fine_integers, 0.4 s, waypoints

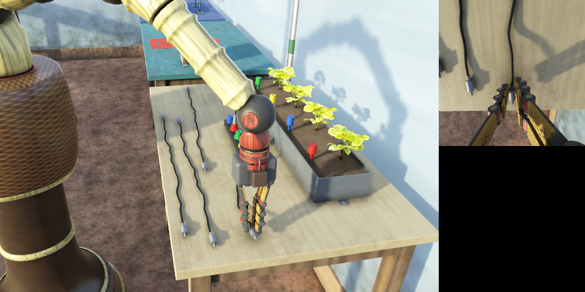R 426 -693 40, -3 -8 -100, 94 -33 0, 13. Base. Camera -36 -1260 670, 47 73 -50, 84 -54 2
42610,-69342,3994,25222,17927,-1063,1305,0,0,0

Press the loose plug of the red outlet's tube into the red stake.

46594,-67297,12916,25743,16675,1146,10,-7,1,-1
